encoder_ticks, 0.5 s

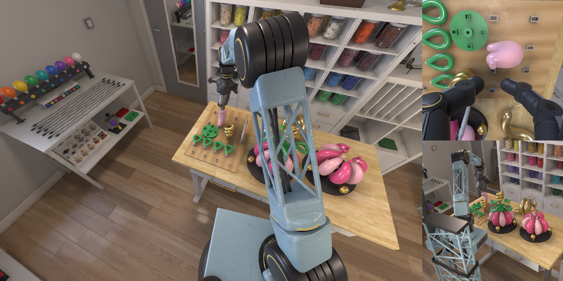R joints -34 40 -15 82 10 59 29, 761 312 224, 1 -1 -100, 98 -20 1, 23, tips 0 -25 176, 30 122 159, 0 22 178, -30 125 157. Torso joints 635. Base. Camera 13 221 848, 59 14 -79, 22 -97 0
1665,2503,1880,2983,2164,2718,2374,23,0,-25,176,30,122,159,0,22,178,-30,125,157,635,0,0,2048

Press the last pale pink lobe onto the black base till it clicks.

1663,2520,1891,2964,2165,2712,2364,23,0,-24,176,30,125,157,0,22,178,-30,125,157,635,0,0,2048
